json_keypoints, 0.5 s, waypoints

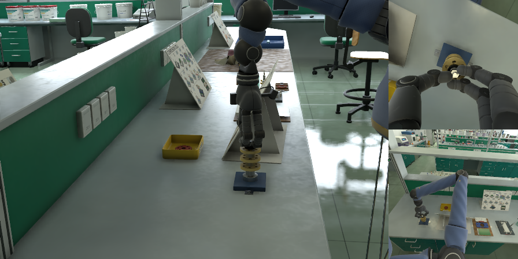R 592 -28 119, -1 1 -100, -3 100 1, 0, tips 0 -13 158, 15 16 160, -15 -2 156. Camera 898 1280 590, -11 -95 -30, -99 12 -3
{"arm": {"points": [592.7, -28.7, 238.5, 592.3, -38.1, 118.5, 591.7, -18.1, 118.6], "thumb": [0.0, -13.0, 157.9], "index": [15.2, 16.0, 159.7], "middle": [-15.2, -1.9, 155.7]}}

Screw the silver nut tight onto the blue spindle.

{"arm": {"points": [593.6, -31.1, 236.5, 586.8, -38.3, 116.5, 599.0, -22.5, 116.5], "thumb": [0.0, 3.2, 147.8], "index": [15.2, -1.8, 151.7], "middle": [-15.2, -7.8, 151.7]}}
